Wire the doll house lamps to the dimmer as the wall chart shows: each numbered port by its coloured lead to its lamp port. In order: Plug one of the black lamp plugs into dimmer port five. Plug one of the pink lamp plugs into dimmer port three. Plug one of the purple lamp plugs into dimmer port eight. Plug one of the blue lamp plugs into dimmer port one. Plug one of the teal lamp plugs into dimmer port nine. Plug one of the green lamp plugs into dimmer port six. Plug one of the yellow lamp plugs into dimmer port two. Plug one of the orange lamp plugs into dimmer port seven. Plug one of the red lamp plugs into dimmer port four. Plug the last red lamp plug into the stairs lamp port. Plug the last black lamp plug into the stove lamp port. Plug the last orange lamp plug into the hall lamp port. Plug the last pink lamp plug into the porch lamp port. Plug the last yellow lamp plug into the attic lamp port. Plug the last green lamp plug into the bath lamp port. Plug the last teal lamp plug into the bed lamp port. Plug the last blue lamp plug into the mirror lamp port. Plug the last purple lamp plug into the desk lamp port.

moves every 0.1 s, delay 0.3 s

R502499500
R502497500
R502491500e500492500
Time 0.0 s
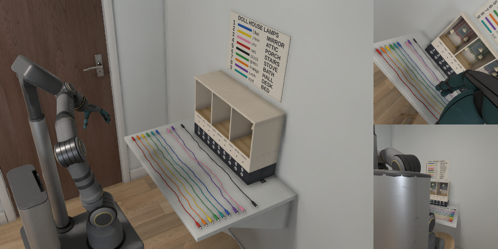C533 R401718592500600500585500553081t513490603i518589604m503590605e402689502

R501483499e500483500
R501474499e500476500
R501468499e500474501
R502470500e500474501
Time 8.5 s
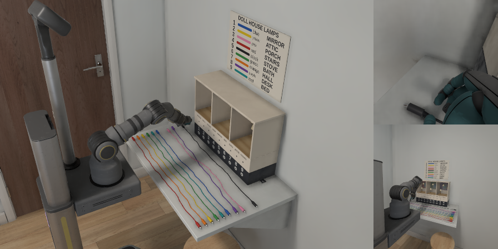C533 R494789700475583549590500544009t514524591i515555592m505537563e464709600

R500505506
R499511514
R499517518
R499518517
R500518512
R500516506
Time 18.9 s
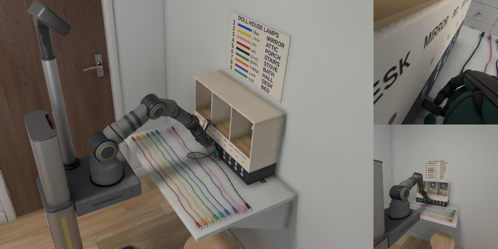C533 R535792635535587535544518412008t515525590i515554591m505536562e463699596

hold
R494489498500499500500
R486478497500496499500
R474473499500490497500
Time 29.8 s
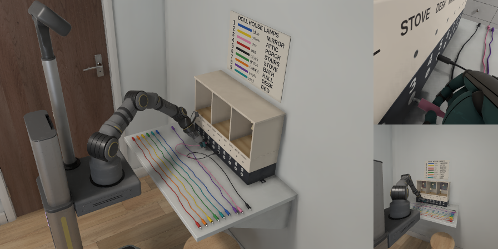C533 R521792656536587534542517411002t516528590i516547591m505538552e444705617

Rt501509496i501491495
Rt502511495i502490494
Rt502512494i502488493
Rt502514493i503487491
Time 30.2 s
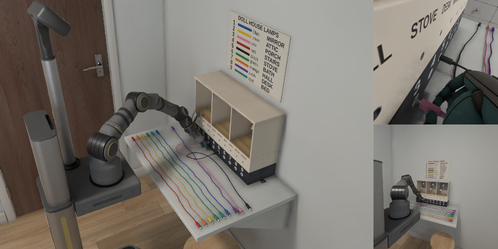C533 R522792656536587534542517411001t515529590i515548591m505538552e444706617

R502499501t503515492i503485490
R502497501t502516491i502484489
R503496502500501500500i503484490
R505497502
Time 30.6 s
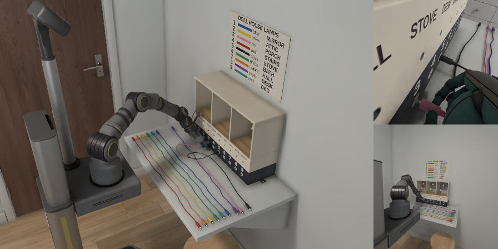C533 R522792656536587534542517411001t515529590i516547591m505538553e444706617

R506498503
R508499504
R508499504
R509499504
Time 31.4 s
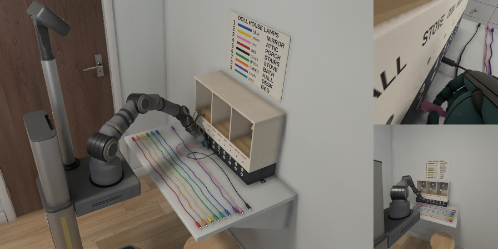C533 R524792657537587533541517410000t513530589i515547591m505538553e446708617

R497499498e500493498
hold
hold
Rt503515491i503485490
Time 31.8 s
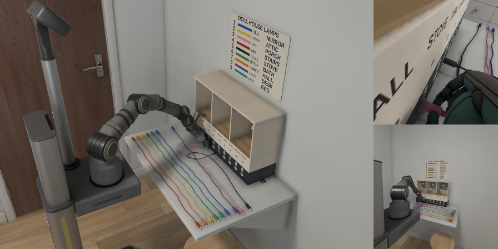C533 R524792657537587534541517410000t514530590i515548591m505538553e445707617

Rt503511495i503489494m500500499
Rt502507497i501492496
Rt501504499i501495498
Rt500501499i501499499m500500501
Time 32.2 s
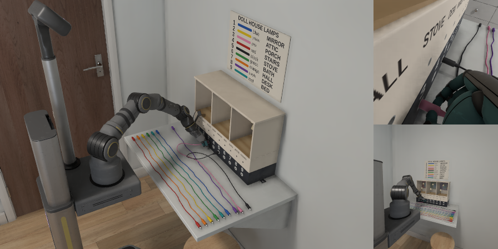C533 R523792657536587534541517411001t515529590i516547591m505538553e446706616

Rt499500500i500500499m500500501
Rt500499499i500501499
Rt500498499i500501499
Rt500497500i500502500
Rt500496500i500504500
Rt500498500
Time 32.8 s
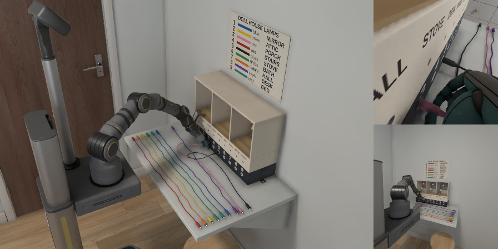C533 R523792657536587534541517411004t515527590i515550591m505538553e446706616

Ri500503500m500499502
Rm500500505
Ri499501500m500500505
Rm500500505
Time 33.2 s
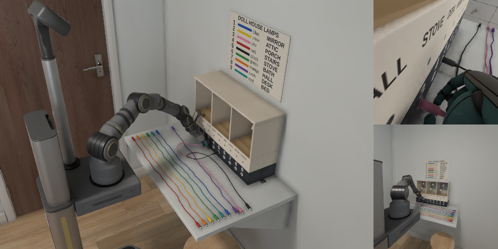C533 R523792657536587534541517411009t515524590i515554592m505538553e446706616

Rt499500501m500500504
Rm500499504
hold
hold
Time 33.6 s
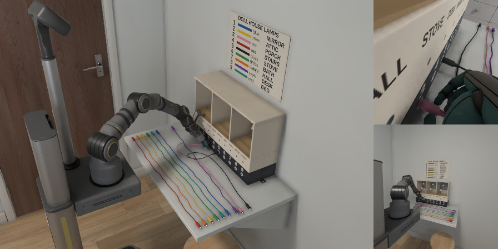C533 R523792657537587534541517411009t515524590i514555592m505537560e446706616

R494488497500498500500
R486477496500496499500
R474472496501489498500
R466476497501484498500
R464483501500479498500
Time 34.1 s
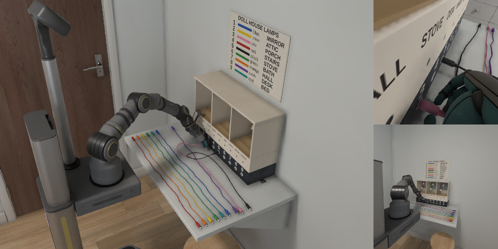C533 R521788656536587534543517411008t514524591i514555592m505536562e444702616

R467488504500478497500
R471492508500477497500
R475495512500477497500
R480497515500478497500
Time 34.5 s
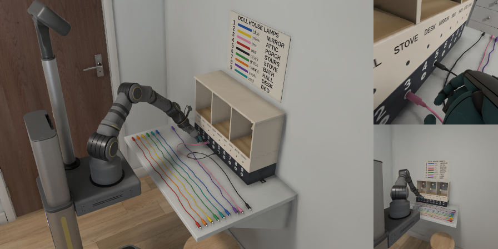C533 R510782656531585542560516422008t514524591i514555592m505536562e433689613

R484499517500478497500
R486501519501478497500
R488502520501477497500
R488502521500477497500e479509511
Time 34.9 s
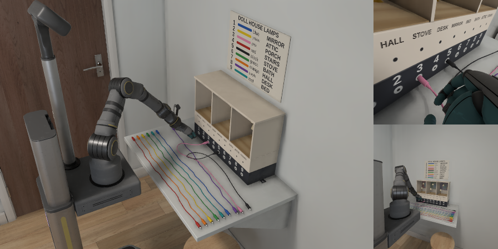C533 R502780661522584549580513441008t514524591i514555592m505536562e427685612

R489502521500477497500e477513513
R489501522501477497500
R489501522501477497500e481516513
R489502523501477497500e484516512
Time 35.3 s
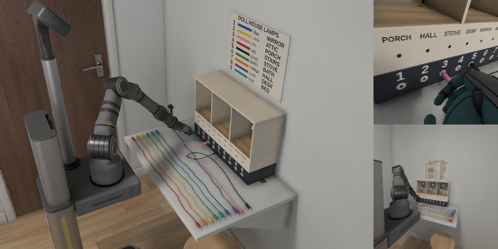C533 R497781669511584554593510465008t514524591i514555592m505536562e420688615

R489503523501477496500e488517511
R488505524501477496500e491519511
R488507525501477496500e493520511
R487510526501478497500e496523512
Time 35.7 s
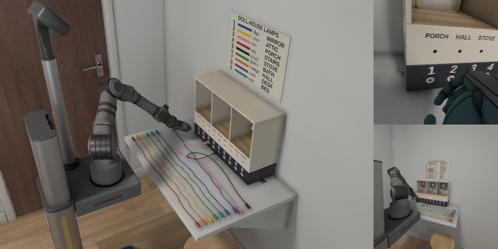C533 R492782677498583556599507493008t514524591i514555592m505536562e415693620

R486514527501478497500e499525512
R487516526501480497500e502525511
R488516523500483498500e504523509
R492511514500490499500e503514505
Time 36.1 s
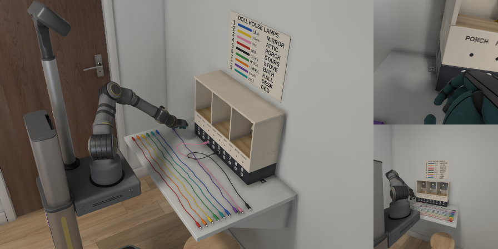C533 R487785686487583554598503520008t514524591i514555592m505536562e413701624

hold
R499501501
hold
hold
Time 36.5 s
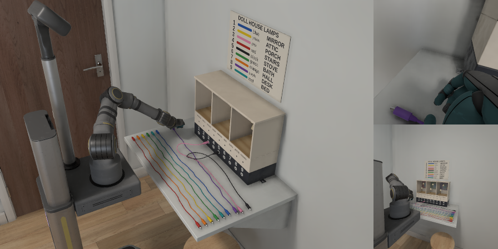C533 R483790693479584551593500538008t514524591i514555592m505536562e414706626

R498504507
R494509514500499500500
R492513519
R493515518
R495516512
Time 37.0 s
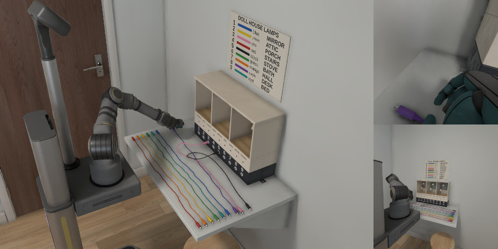C533 R482791695479584551593500538008t514524591i514555592m505536562e415708626

R498516506
R499511502501500500500
hold
hold
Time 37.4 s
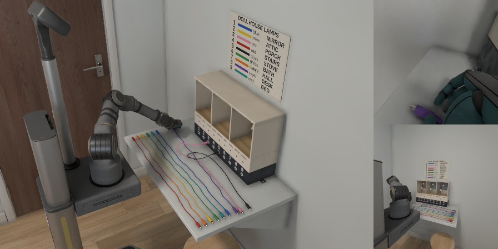C533 R480796701479584550592500539008t514524591i514555592m505536562e416713627

hold
Rt500499500
hold
Rt500504500i501496500
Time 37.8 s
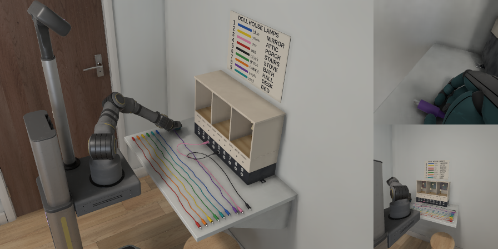C533 R480798701479583551592500538008t515525590i515555591m505536562e416714628

Ri501495500
hold
Ri500495500
Rt499498500i500495500
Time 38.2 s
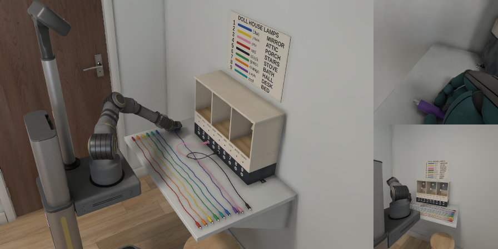C533 R480798701479583551592500538005t515526590i515552591m505536562e416714628

Rt499499499i500499499
Rt500506496i501493496m500500498
Rt501514493i502489492m500500497
R500495498500501500500t502516492i503487492e496498500
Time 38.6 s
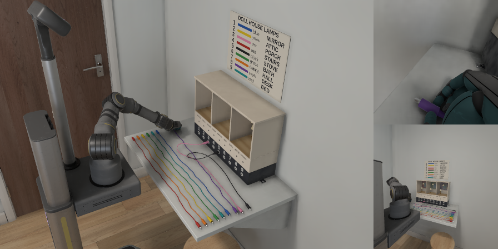C533 R480798701479583551592500538003t515526590i515549592m505536562e416714628

R502481496500503500500t501513495i501489494m500500497e496485497
R504466493500507501500t501508498i499492497e496470492
R506455487499514502500t502506498i500494498m500500497e500454485
R508450482499519503500e512442475
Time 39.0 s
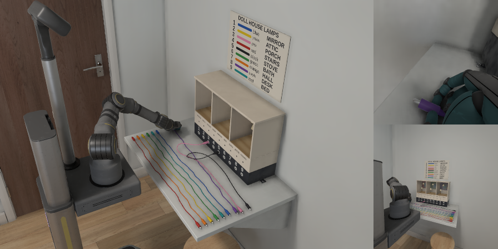C533 R480797701479583551593500538000t515529589i517547590m505536559e415713628

R510448479498522503500t502508496i500492495m500500497
R512448476498523502500t502510495i501490494
R515450471499523502500t502511494i502489493m500500498
R518460462499522502500t502513493i503488492m500501498
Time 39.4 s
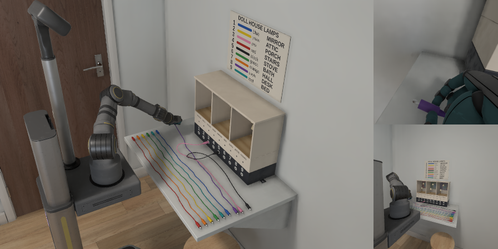C533 R483781695487583554598503518001t515529590i516548591m505536556e418695620

R523475451499521503500t502514492i503486491
R527488444499519503500t502515492
R530497440500518503500t502516492i504485491
R531502440500517502500
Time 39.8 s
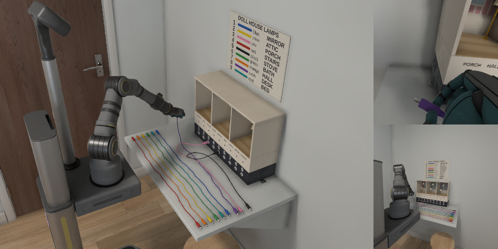C533 R488767686499584555600505494000t516529589i515547591m505537553e425680607

R531503440500517502500
R531503440500517502500t501513494i503487492m500501499
R530504440500517502500t501511495i502489493
R530504440500516502500t501507497i502492496
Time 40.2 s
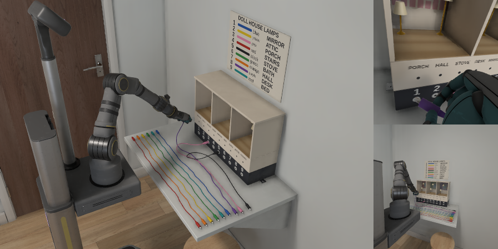C533 R498766665508584554596508473000t516530589i515547591m505537553e425676602

R530503440500516502500t501507497
R531503440500517502500
R531503440500517502500
R530503441500516502500
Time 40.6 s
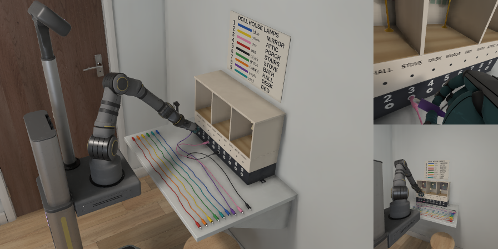C533 R509767644517584552588511454001t515529590i517548592m505538552e427674599

R530503441500516502500
R531505442500516502500
R532508445500516502500
R533514452500516502500e532510491
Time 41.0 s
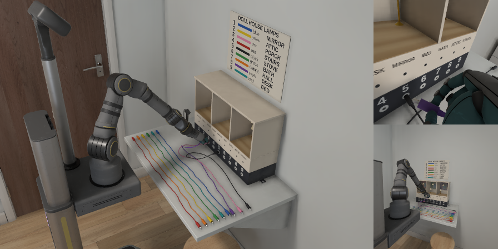C533 R520768623525584548577513438001t515529590i517548592m505538552e432674596

R534523463501515502500e535518497
R534530474501513502500
R532536485501512501500t502509496i500490494m500500501
R530537491501510501500t502511495i501489493
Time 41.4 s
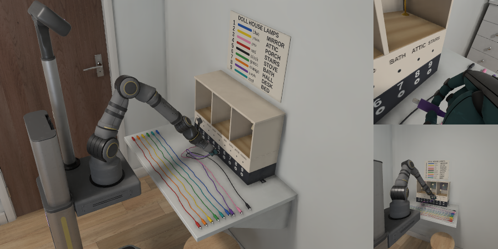C533 R532773603532585542561515423001t515529590i517548592m505538552e443677593

R528536495500509501500t502513494i501487492
R525530497500507500500t502514492i503486491
R519520500500505500500t502516492i504485490
R512510503t502516491i503484489
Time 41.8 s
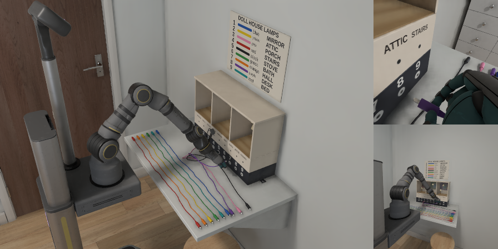C533 R542784599536585539552517416001t516529590i515547591m505538553e455688595

R506503502t502515492i503485490
R503500501t501511495i502489493m500500499
R501500500t500507497i501493496
hold
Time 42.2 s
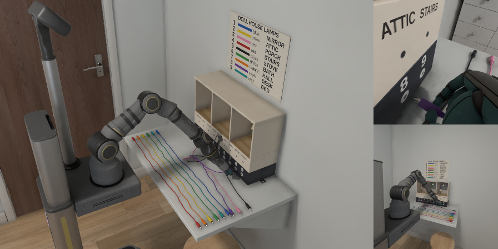C533 R548791599537585537547517413001t516529590i516547591m505538553e460695596

Ri500492495
Rt501507497
hold
R500500500
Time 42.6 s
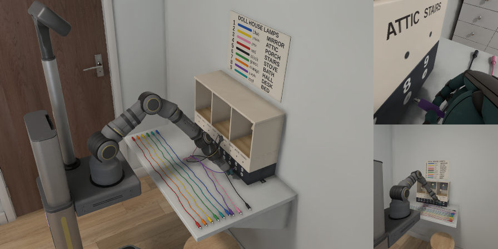C533 R549791599537585537547517413002t516529590i515548592m505538552e460695596

hold
R499500500
hold
R500499500
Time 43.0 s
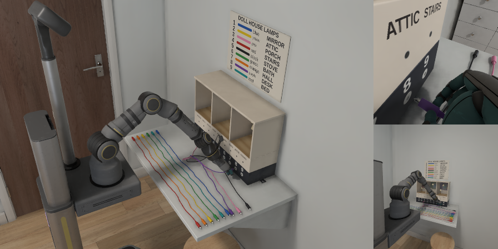C533 R549791599537585537547517413002t516529590i515548591m505538552e460695596

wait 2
R502500500500498501500
R504501501499496503500
R505500502498495504500
R506500502
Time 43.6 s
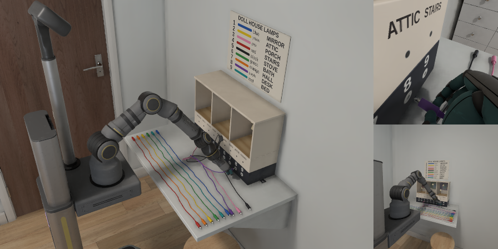C533 R549791600537585537547517413002t516529590i515548591m505538552e460695595

R506499503
R506500503
R505500502
Rm500500501
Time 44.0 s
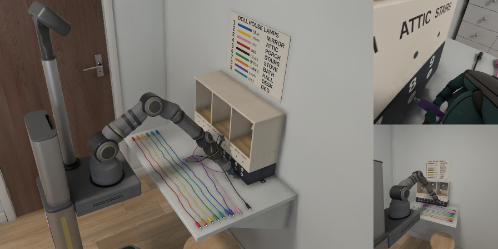C533 R551791600532587537550518415002t516529590i515548591m505538552e462695592

Rt500510495i502490494
Rt501512495i502488493
Rt502513494i503487492
Rt502515492i502485490
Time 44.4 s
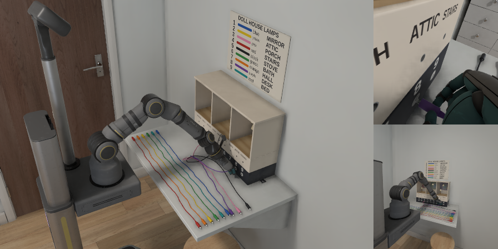C533 R551791601532587537550518415002t516529590i515547591m505538552e463696592

Rt502516492i502484489
R501499502
hold
R501499503500502500500
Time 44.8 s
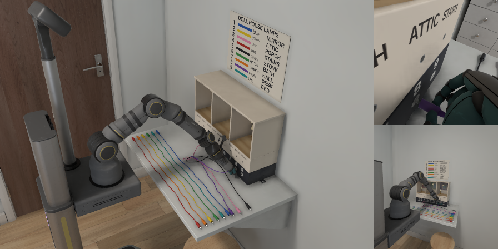C533 R552792601532587537550518415001t515529590i516548591m505538553e463696592

R501499504500504500500
R503499505
R505500505
R507499506
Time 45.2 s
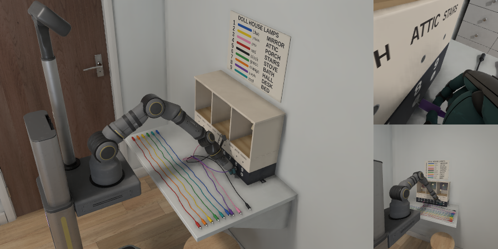C533 R551791601533587536548518414001t515530590i516548591m505538553e463696592

R508500506
R508499506
R508499507
hold
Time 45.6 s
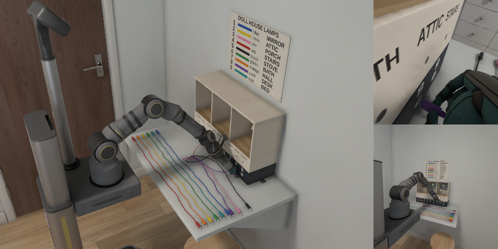C533 R552792601534587535546517413001t514530590i515548591m505538553e464698592

R502499505
R499499502
R497499501
R497499501
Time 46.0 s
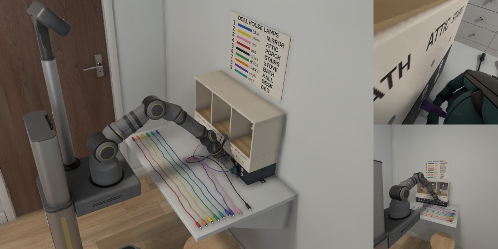C533 R553792602534587535546517413000t513530590i515548591m505538553e464698592

R498499501
hold
hold
Rt502509496i502489494
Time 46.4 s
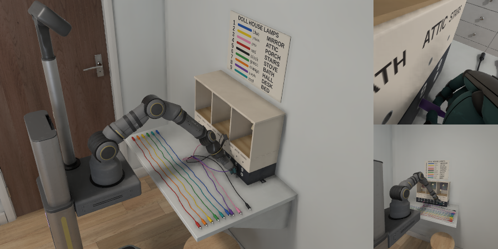C533 R553792602534587536547518413001t515530590i516548592m505538553e463697593

Rt500502499i500498499
Rt500499500i500501500
Rt500499500i500501500
Rt500498499i500501499
Rt500497500i500501499
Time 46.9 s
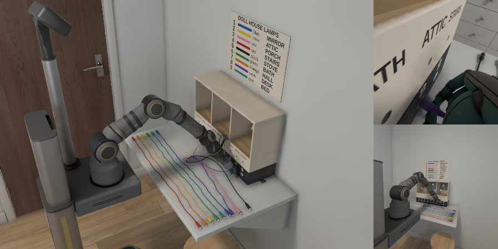C533 R553791602534587536547518413002t515529590i515549592m505538553e463697593

R500500500t499495500i499504499m500499503
Rt499497500i499504499m500499506
Ri499504499m500498506
Ri500501500m500499506
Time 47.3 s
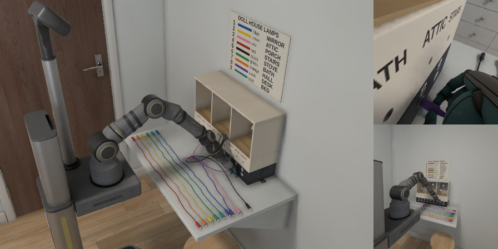C533 R552791602534587536547518414006t515527590i515552592m505538553e463697593

hold
Rm500500503
hold
hold
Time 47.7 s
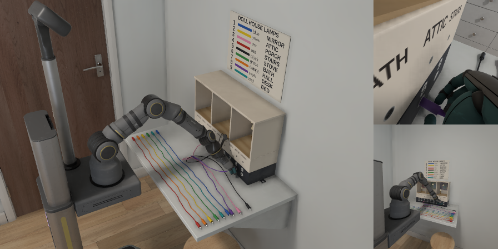C533 R552791602534587536547517414009t514524590i515555591m505536561e463697593

R493488499501499500500
R484477499501496500500
R469473505501490500500
R457476512501483500500
R450482520501479500500
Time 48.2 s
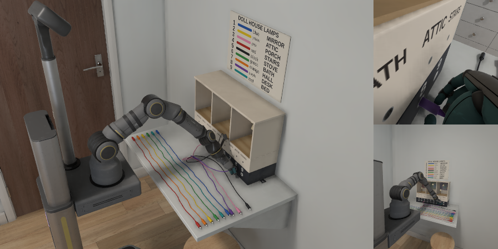C533 R551789602533587537548518414009t514524590i515555591m505536562e461694592

R448486524501477500500
R449491528502477500500
R452495532502477501500
R454499536502477501500
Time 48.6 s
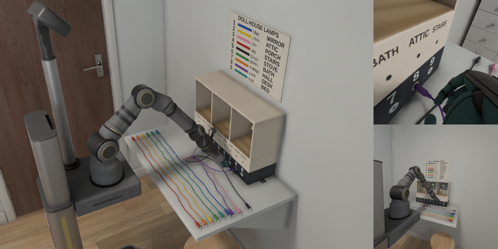C533 R537781607526586543564518425009t514524590i515555591m505536562e449682594

R456501539501477500500e467498521
R457502540501477500500e467501523
R457502541502477500500
R458503541502477500500
